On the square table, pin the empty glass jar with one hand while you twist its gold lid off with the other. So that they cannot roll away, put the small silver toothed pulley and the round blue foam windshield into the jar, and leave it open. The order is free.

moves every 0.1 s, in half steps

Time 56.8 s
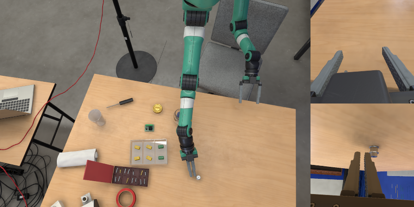C566 R524788273516564425598500521008e522729377 L606779368493550414400500508080e601751481

R500454500
R500454500
R500464500
R500480500
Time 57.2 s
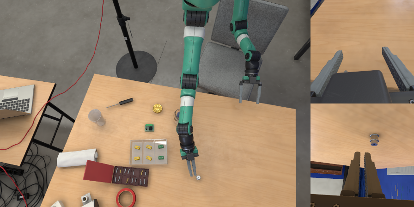C566 R524780273516564425598500521008e522732380 L606779368493550414400500508080e601751481

hold
hold
hold
R504502499498502500532
R508504499496502499500
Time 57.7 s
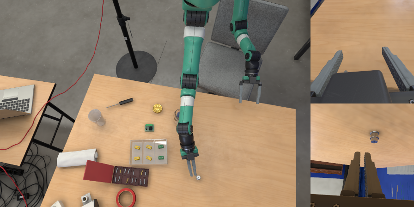C566 R524779273516564425598500520008e522732380 L606779368493550414400500508080e601751481

R517510496494504499500
R521514497492506499500
R525516494490508499500
R525518494488506498500
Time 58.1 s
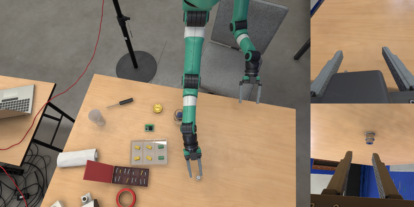C566 R528782272513560421599500517040e525734381 L606779368493550414400500508080e601751481

R525522494490506499500
R519524495492504499500
R515526492494502499500
R507528491
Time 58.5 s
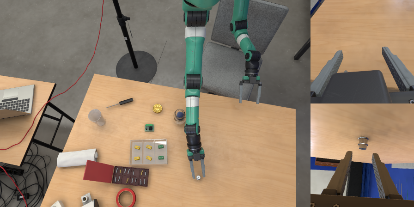C566 R532786271512556418599500515040e527734381 L606779368493550414400500508080e601751481

R501524492
R499516494
R498510498
hold
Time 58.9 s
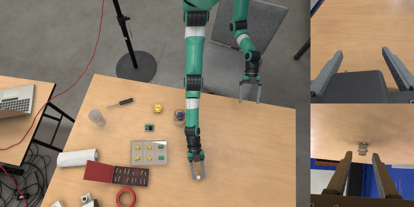C566 R532789270512556418599500515040e527730377 L606779368493550414400500508080e601751481

hold
R500500500500502500469
hold
hold
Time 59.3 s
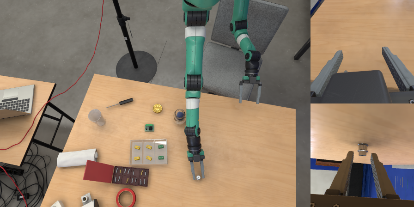C566 R532789270512556418599500514027e527730377 L606779368493550414400500508080e601751481

hold
hold
hold
R500498500
R500490498
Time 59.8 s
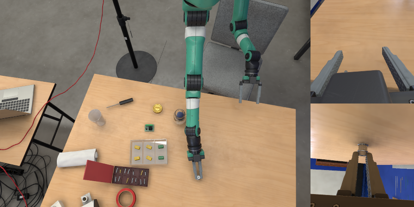C566 R532789270512556418599500514014e527730377 L606779368493550414400500508080e601751481

R500478498
R500462500
R500452502
R500454502
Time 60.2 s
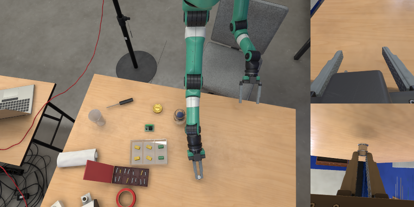C566 R532783270511556418599500514014e527733380 L606779368493550414400500508080e601751481

R500466500
R500482500
R500492500
hold
hold
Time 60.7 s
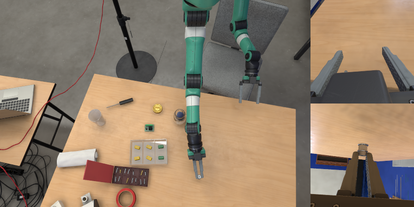C566 R532779271512556418599500514014e527735382 L606779368493550414400500508080e601751481

R496488512501498496500
R493476531503494494500
R485454562505490497500
R478440590508488501500
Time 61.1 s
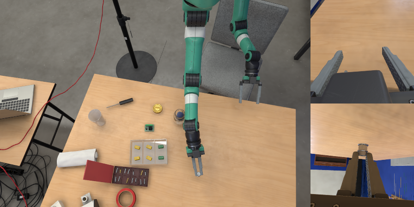C566 R530776275515557419599498516014e526739386 L606779368493550414400500508080e601751481

R471430611509488505500
R467434625509488507500
R466448634507490505500
R465466640506492503500
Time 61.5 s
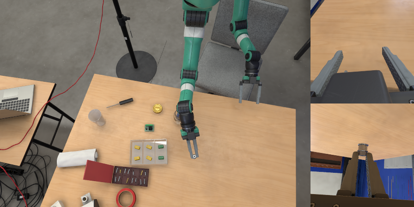C566 R525764296518561423597500523014e524748399 L606779368493550414400500508080e601751481

R462484644506494501500
R462494644504494501500
R462500644504494501500
R462502644
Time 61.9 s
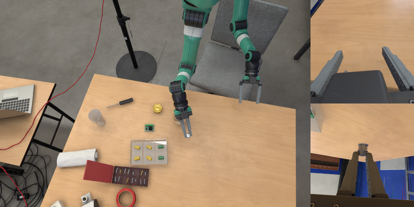C566 R519761321520562424597501526014e523754416 L606779368493550414400500508080e601751481

R460502644504496501500
R463502638
R469502615504496501500
R479502584
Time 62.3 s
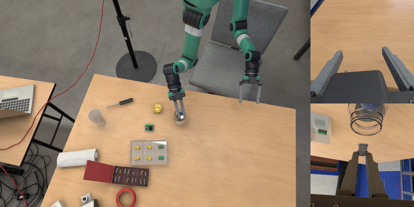C566 R513761343521563425596501527014e527757431 L606779368493550414400500508080e601751481

R489502547
R495500519
hold
hold
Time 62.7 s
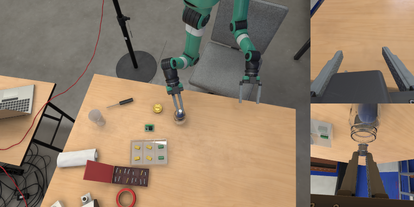C566 R511762351522564426596500529014e528757433 L606779368493550414400500508080e601751481

hold
R500508500
R500516500
R500528500
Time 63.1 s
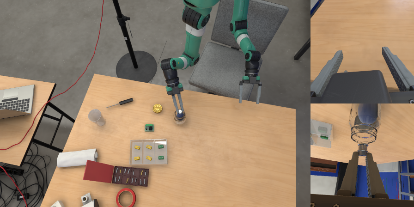C566 R511763351522564427596500529014e529757434 L606779368493550414400500508080e601751481

R498534500
R500532502
R500524502
R500512500
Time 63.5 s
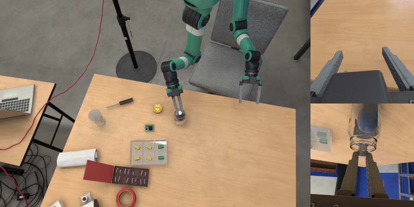C566 R511768351522564426596500529014e531757437 L606779368493550414400500508080e601751481

R500506500
hold
hold
R500500500500500500516
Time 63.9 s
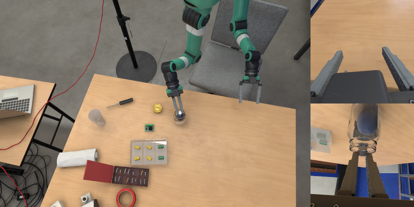C566 R511769351522564427596500528014e531757437 L606779368493550414400500508080e601751481

hold
hold
hold
R500496500
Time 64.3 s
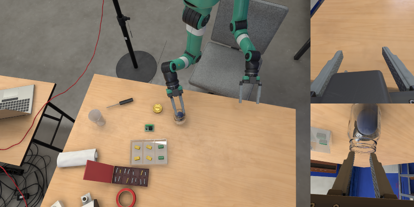C566 R511769351522564427596500529030e531757437 L606779368493550414400500508080e601751481

R500488500
R498480500
R498474500
R480466499500500500530
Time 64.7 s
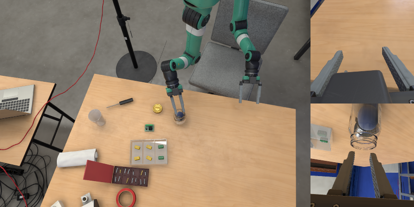C566 R510765351522564427596500528030e530757436 L606779368493550414400500508080e601751481

R450454495
R418446492
R396446491
R400452493
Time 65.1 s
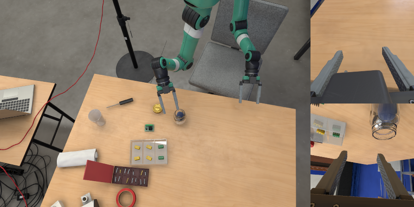C566 R496756350522564426596500529060e519756426 L606779368493550414400500508080e601751481

R420464496
R450478497
R476490498
R492498499500500500500
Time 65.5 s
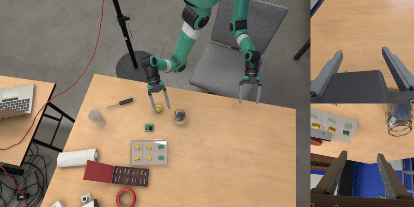C566 R488752350522564427596500529060e509753421 L606779368493550414400500508080e601751481

hold
hold
hold
hold
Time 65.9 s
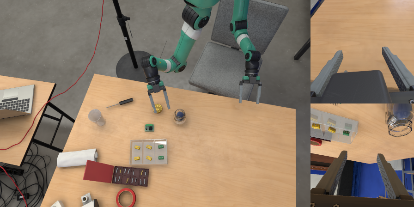C566 R488753350522564427596500529060e509753421 L606779368493550414400500508080e601751481

hold
hold
hold
hold
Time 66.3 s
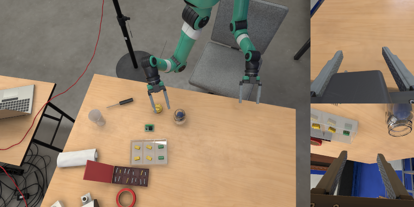C566 R488753350522564427596500529060e509753421 L606779368493550414400500508080e601751481

done
